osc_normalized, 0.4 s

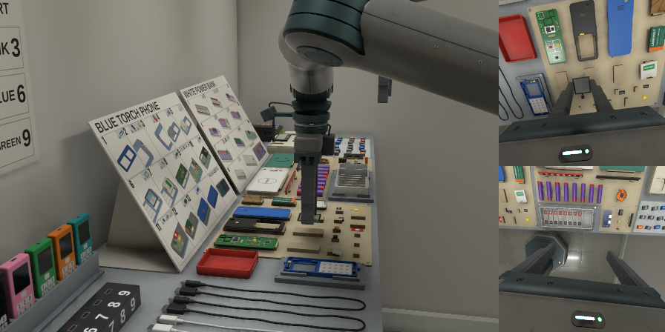R 451 -435 233, 0 0 -100, 0 -100 0, 128. L 553 29 54, 0 0 -100, 10 -100 0, 42. Base. Camera 358 997 412, 30 -92 -26, -95 -31 -1

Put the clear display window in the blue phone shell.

[0.000, 0.000, 0.000, 0.000, 0.000, 0.000, -1.00, -0.074, 0.523, -0.015, 0.000, 0.000, 0.000, 0.38, 0.000, 0.000, 0.000]
